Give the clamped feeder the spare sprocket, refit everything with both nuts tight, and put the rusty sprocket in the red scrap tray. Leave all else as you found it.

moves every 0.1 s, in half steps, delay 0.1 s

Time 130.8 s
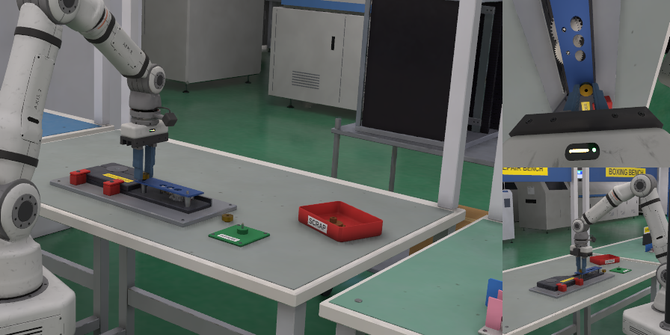C515 R444633725500600501430500429023e407527654

R500500500498620499500
R500500500498620499500
R500500500500620500500
R500500500500620500500
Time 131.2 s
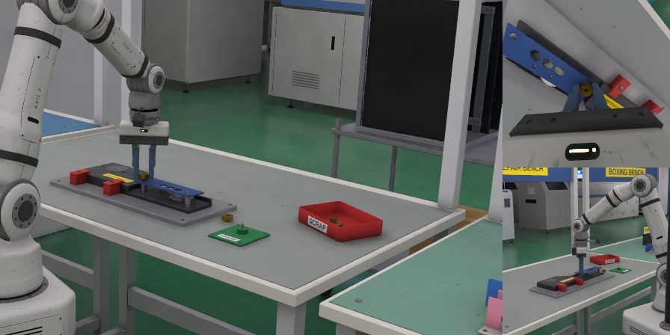C515 R444633725500600501400500504023e407527654

R500500500500620498500
R500500500500618498500
R498500500500618498500
R498500500498620499500
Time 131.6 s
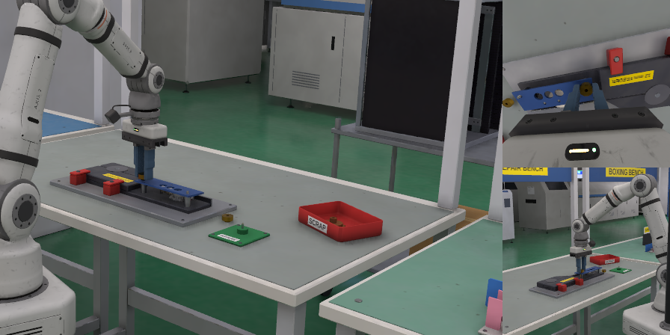C515 R444634725501600501444500583023e407527654

R498500500498620499500
R498500500498620500500
R498500500500618500500
R498500500498618499500
